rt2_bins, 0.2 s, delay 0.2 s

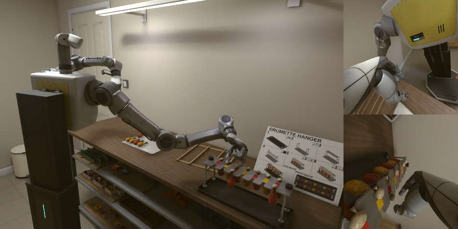R 150 -881 192, -77 17 -61, -21 -98 -1, 16, tips 15 28 134, 17 74 135, 6 47 80, -11 43 71. L 373 -68 388, 0 0 -100, 79 61 0, 35, tips 14 -25 134, 25 -77 136, 7 -76 135, -11 -44 71. Base. Camera -832 -964 691, 89 36 -27, 38 -92 2

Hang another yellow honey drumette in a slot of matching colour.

0 151 152 132 126 142 169 215 128 128 128 128 128 128 128 128 128 128 128 128 128 128 128 128 128 128 169 128 128 128 128 128 128 128 128 128 128 128 128 128 128 128
